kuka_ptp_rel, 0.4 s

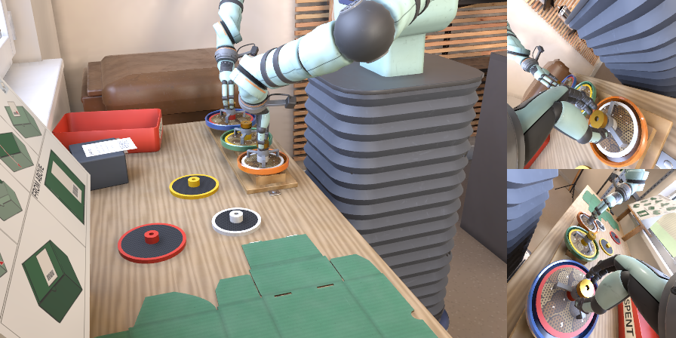R joints 66 77 -104 120 74 -15 -3, 341 -219 92, -1 0 -100, 38 93 0, 38, tips 13 14 104, 20 64 106, 5 64 105. L joints 63 52 -86 106 114 -49 -46, 346 88 92, 0 0 -100, 34 94 0, 37, tips 13 -15 105, 20 -64 105, 6 -64 105. Torso joints 306. Base. Camera 671 1127 529, -25 -87 -42, -96 29 -2

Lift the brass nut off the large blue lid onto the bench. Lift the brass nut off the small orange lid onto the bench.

R: PTP_REL {A1 -30.69, A2 -2.47, A3 32.88, A4 9.13, A5 -35.35, A6 -31.03, A7 63.13}
R: GRIP(37.9)
L: PTP_REL {A1 3.00, A2 -8.71, A3 1.21, A4 -11.19, A5 17.29, A6 -26.17, A7 -23.23}
L: GRIP(37.2)
